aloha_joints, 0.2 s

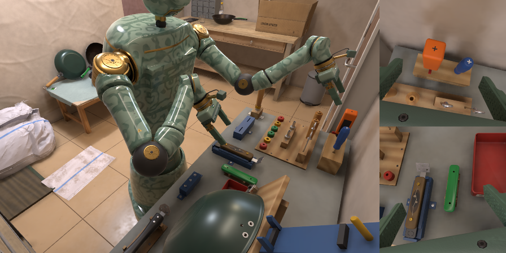R joints 72 27 -78 141 80 -133 -53, 410 -46 209, 61 19 -77, 32 -95 1, 110. L joints 70 -9 26 80 126 115 -61, 710 319 287, 64 1 -77, 2 -100 0, 108. Torso joints 262. Base. Camera 667 -634 700, -46 66 -60, 82 57 0
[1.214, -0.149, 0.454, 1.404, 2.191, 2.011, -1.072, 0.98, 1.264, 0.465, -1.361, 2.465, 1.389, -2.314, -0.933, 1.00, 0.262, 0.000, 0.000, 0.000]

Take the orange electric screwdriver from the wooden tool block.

[1.198, -0.141, 0.518, 1.314, 2.291, 1.836, -1.025, 0.77, 1.264, 0.465, -1.362, 2.466, 1.389, -2.315, -0.931, 1.00, 0.262, 0.000, 0.000, 0.000]
